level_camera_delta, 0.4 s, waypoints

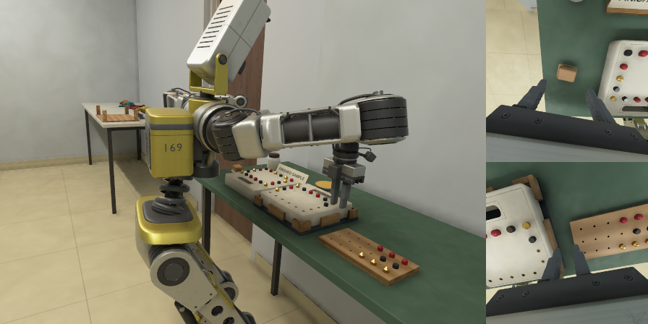R 292 339 849, -1 100 0, 52 1 -85, 23. L -4 320 1404, 0 100 0, 35 0 -94, 76. Base. Camera 429, 1 27 96, 100 -5 0

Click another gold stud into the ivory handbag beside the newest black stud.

R523515358500500500500 L500500500 B500500500
